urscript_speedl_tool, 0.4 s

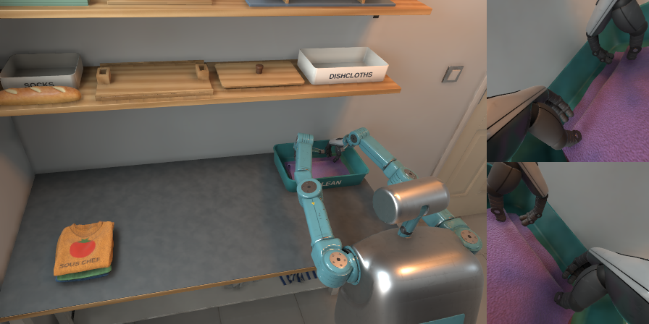R 510 1105 1386, 0 100 0, -46 0 89, 28, tips 15 25 124, 21 69 125, 4 69 125. L 339 1105 1344, 1 100 -1, -2 -1 -100, 28, tips 15 -25 124, 21 -68 125, 4 -68 125. Base. Camera 1950, 4 64 77, 100 -7 0

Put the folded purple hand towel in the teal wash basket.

speedl(in_tool([0.000, 0.000, 0.034, 0.00, 0.00, 0.00]), a=5) # right
rq_move(179) # right
set_thumb([0.000, 0.000, 0.000]) # right
set_index([0.000, 0.000, 0.000]) # right
set_middle([0.000, 0.000, 0.000]) # right
speedl(in_tool([-0.001, 0.002, 0.033, 0.00, 0.00, 0.00]), a=5) # left
rq_move(180) # left
set_thumb([0.000, 0.000, 0.000]) # left
set_index([0.000, 0.000, 0.000]) # left
set_middle([0.000, 0.000, 0.000]) # left
set_base([0.000, 0.000, 0.000])
